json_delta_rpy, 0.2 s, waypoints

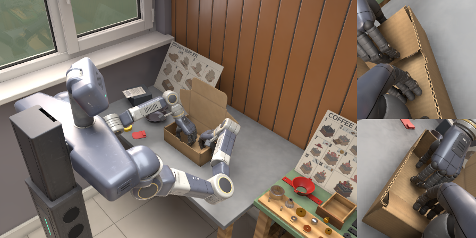R 586 -69 46, 8 0 -100, 8 100 1, 52, tips 15 14 125, 21 81 125, 4 82 125, -12 79 122, -27 81 109. L 572 73 21, -2 12 -99, -16 98 12, 35, tips 15 -22 125, 21 -72 126, 4 -72 126, -13 -72 122, -28 -75 109. Base. Camera -393 -818 1175, 57 55 -61, 70 -72 1

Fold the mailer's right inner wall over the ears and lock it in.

{"right": {"position": {"x": 1.4, "y": -3.1, "z": -6.6}, "rotation": {"roll": -3.2, "pitch": 0.5, "yaw": 0.0}, "grip": 0.45, "thumb": {"thumb_x": 0.0, "thumb_y": 6.6, "thumb_z": -1.0}, "index": {"index_x": 0.0, "index_y": -4.2, "index_z": 0.0}, "middle": {"middle_x": 0.0, "middle_y": -1.0, "middle_z": 0.0}, "ring": {"ring_x": 0.0, "ring_y": -4.0, "ring_z": 0.0}, "little": {"little_x": 0.0, "little_y": -3.0, "little_z": 0.0}}, "left": {"position": {"x": -0.8, "y": 1.1, "z": -9.9}, "rotation": {"roll": 1.2, "pitch": 0.3, "yaw": 0.1}, "grip": 0.42, "thumb": {"thumb_x": 0.2, "thumb_y": 0.7, "thumb_z": -0.6}, "index": {"index_x": -0.6, "index_y": -11.5, "index_z": 0.8}, "middle": {"middle_x": 0.0, "middle_y": 0.1, "middle_z": 0.0}}, "base": {"forward": 0.0, "left": -0.1, "turn_left": 0.0}}
